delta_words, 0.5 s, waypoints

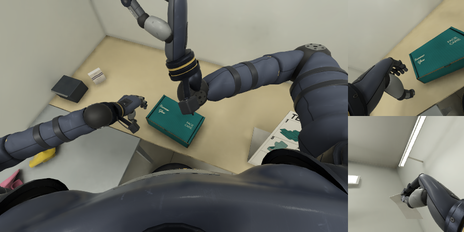R -76 108 267, -87 -41 27, 49 -78 38, 0, tips 16 40 124, 21 51 126, 4 51 125, -13 47 122, -28 49 110. L -149 561 273, 3 100 6, -45 7 -89, 57, tips 15 -10 124, 21 -83 125, 4 -83 125, -12 -83 122, -27 -85 109. Base. Head -7 65. Camera 712, 0 91 42, 100 0 0

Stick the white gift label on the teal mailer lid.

R left 24 up 30 away 5 tipaway 8 cw 4 tipright 1t500511496i499493498m500499499r500499499l500500500 L right 1 close 1t500500500i500500500m500501500r500500500 B500500500
